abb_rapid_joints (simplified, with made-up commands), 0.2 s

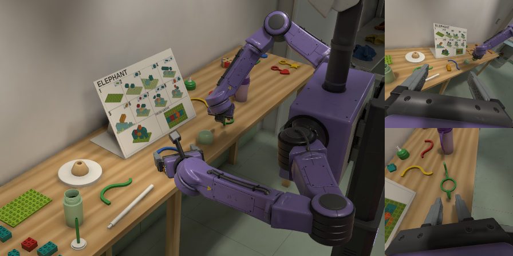R joints 116 19 34 105 53 99 125, 491 -278 75, 16 -71 -68, -97 -22 0, 32. L joints 83 127 92 136 -9 -48 122, 385 326 286, 63 -71 -32, -72 -68 10, 94. Torso joints 688. Base. Camera -182 1403 1120, 37 -77 -52, -89 -46 4
T_ROB_R: MoveAbsJ [115.7,18.6,34.0,104.6,52.6,98.7,124.9], v10, fine, tool0;
T_ROB_R: g_MoveTo 32.4;
T_ROB_L: MoveAbsJ [83.0,127.1,92.4,135.8,-9.2,-47.7,122.4], v10, fine, tool0;
T_ROB_L: g_MoveTo 94.0;
Set_torso [687.9];
Set_base [0.0,0.0,0.0];

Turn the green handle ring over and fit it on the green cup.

T_ROB_R: MoveAbsJ [111.8,20.0,32.2,102.0,50.1,95.6,126.4], v150, fine, tool0;
T_ROB_L: MoveAbsJ [83.0,127.1,92.4,135.8,-9.2,-47.8,122.4], v10, fine, tool0;
